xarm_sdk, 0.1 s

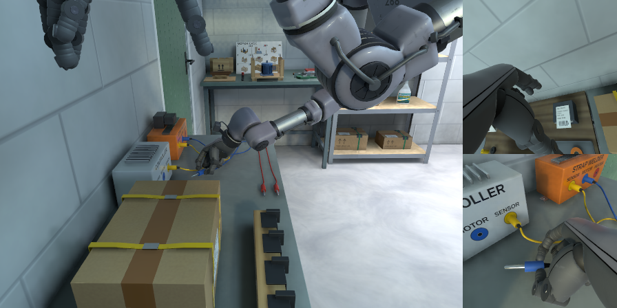R 391 -427 31, 52 24 -82, 15 -97 -19, 1, tips 13 34 108, 22 56 109, 5 43 64, -12 42 56, -28 39 52. L 603 156 474, 0 0 -100, -100 0 0, 96, tips 15 12 123, 26 -105 124, 5 -106 125, -16 -106 122, -40 -102 103. Base. Camera 640 465 498, -34 -85 -40, -93 38 -2
right.set_servo_cartesian([390.9, -426.7, 30.6, -167.1, -32.5, 1.7])
right.set_gripper_position(9)
right.move_thumb(13.2, 34.0, 108.3)
right.move_index(21.7, 56.5, 109.0)
right.move_middle(5.0, 43.4, 63.8)
right.move_ring(-11.6, 41.5, 56.4)
right.move_little(-27.5, 39.1, 51.7)
left.set_servo_cartesian([603.0, 155.6, 473.8, -180.0, 0.0, -90.0])
left.set_gripper_position(850)
left.move_thumb(15.0, 12.0, 123.1)
left.move_index(25.9, -105.4, 124.4)
left.move_middle(5.0, -106.2, 125.3)
left.move_ring(-16.1, -106.4, 121.7)
left.move_little(-39.7, -102.0, 103.2)
base.move(0.0, 0.0, 0.0)

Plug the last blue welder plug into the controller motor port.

right.set_servo_cartesian([396.2, -420.8, 37.5, -165.2, -31.3, -8.3])
right.set_gripper_position(0)
right.move_thumb(16.2, 43.3, 104.0)
right.move_index(20.7, 48.3, 104.6)
right.move_middle(5.0, 44.4, 62.6)
right.move_ring(-11.6, 43.5, 55.4)
right.move_little(-27.4, 39.7, 51.2)
left.set_servo_cartesian([603.0, 155.6, 473.7, -180.0, 0.0, -90.0])
